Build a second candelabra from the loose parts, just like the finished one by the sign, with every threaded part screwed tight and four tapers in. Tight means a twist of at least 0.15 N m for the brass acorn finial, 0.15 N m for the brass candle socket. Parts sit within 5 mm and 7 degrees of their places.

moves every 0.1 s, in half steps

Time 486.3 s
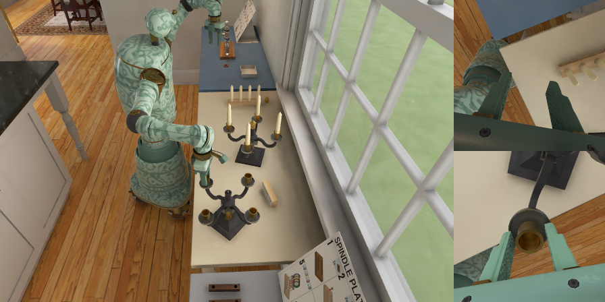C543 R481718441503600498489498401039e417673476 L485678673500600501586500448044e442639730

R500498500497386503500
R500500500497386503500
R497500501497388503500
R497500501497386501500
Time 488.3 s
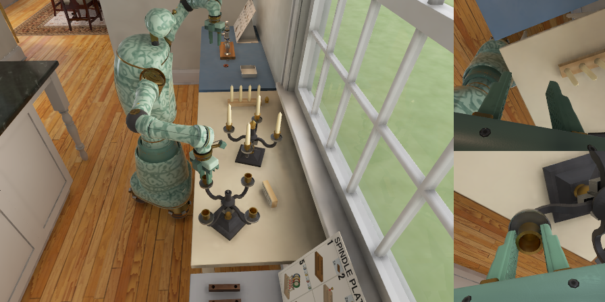C543 R481718441503600498565497424028e417673476 L485679673500600501586500448044e442638730

R499498502503612497500e498510499
R499498502503612497500
R499496502503612497500
R497496501503612497500
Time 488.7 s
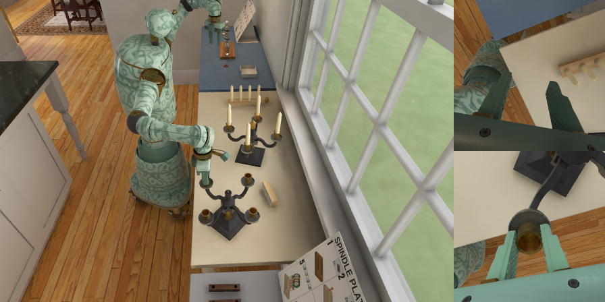C543 R481718441503600498487499401028e417674476 L485679673500600501586500448044e442639730

R497496501503612497500
R497496501501614496500
R499496502501614496500
R499496502503612497500
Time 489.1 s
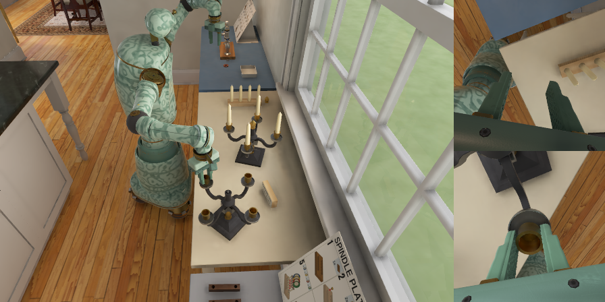C543 R481718441503600498418501443028e417674476 L485678673500600501586500448044e442638730

R499496502503608497500
R499496502503588499500e500508500
R497496501501566498500
R499496502501556498500
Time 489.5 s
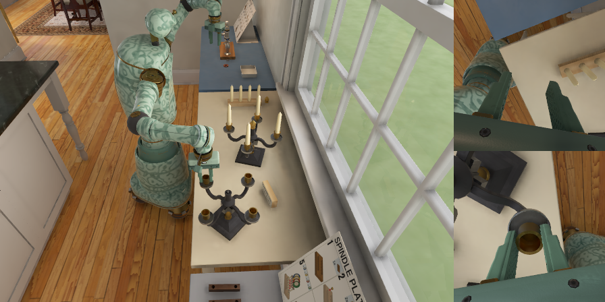C543 R481718441502600498400502500028e417675476 L485679673500600501586500448044e442639730

R499496502501554498500
R499496502501552498500
R497496501501552498500
R497496501501552498500
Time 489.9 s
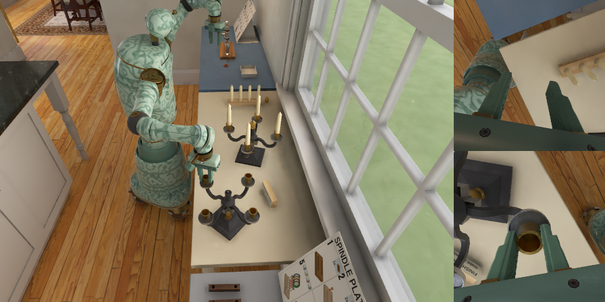C543 R481718441502600498407503538028e417675476 L485679673500600501586500448044e442639730

R497496501501554498500
R497496501501554496500
R498496499501552496500
R498496499501540498500
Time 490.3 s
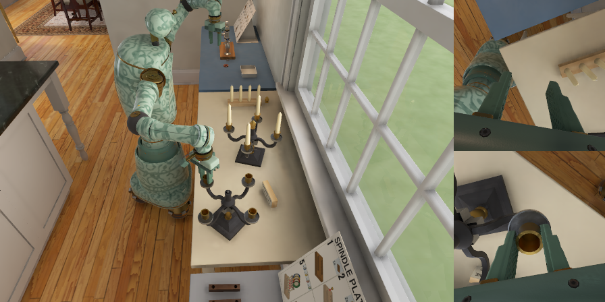C543 R481718441503600498427503568028e417675476 L485679673500600501586500448044e442639730

R497498501500484500500
hold
hold
hold
hold
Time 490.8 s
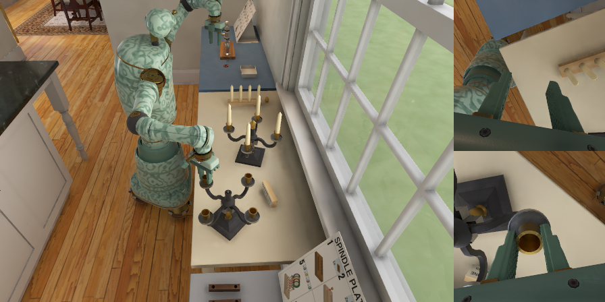C543 R481718441503600498421503562028e417675476 L485679673500600501586500448044e442639730

R501498503500496500516
hold
R499498502
hold
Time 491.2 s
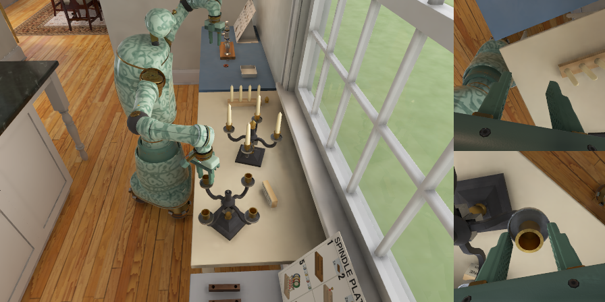C543 R481718441503600498420503560044e417675476 L485679674500600501586500448044e442639730

R498496499
R498490499
R499478502
R499462502
